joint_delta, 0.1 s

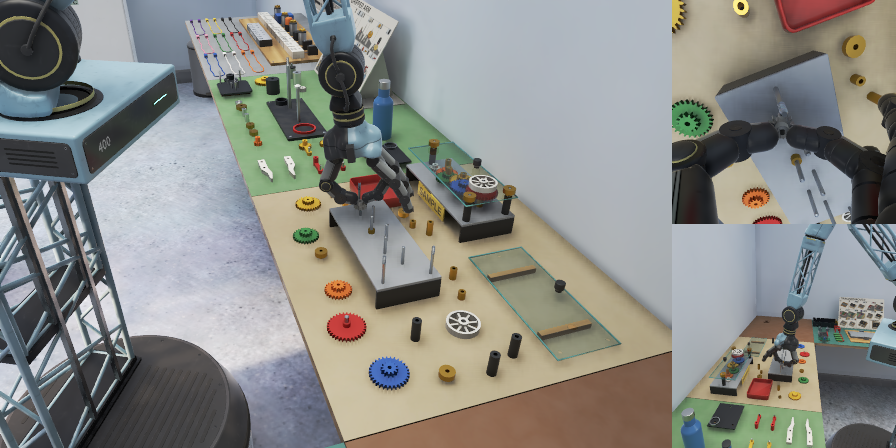R joints -28 40 -6 128 18 4 0, 554 196 81, 15 2 -99, 98 9 15, 6, tips 0 -17 158, 30 97 175, 0 12 161, -30 95 176. Torso joints 558. Base. Camera 669 -787 666, -14 83 -54, 99 17 0

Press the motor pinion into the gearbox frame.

R502500501500501501500494t500508496i500497501m500488494r500500500
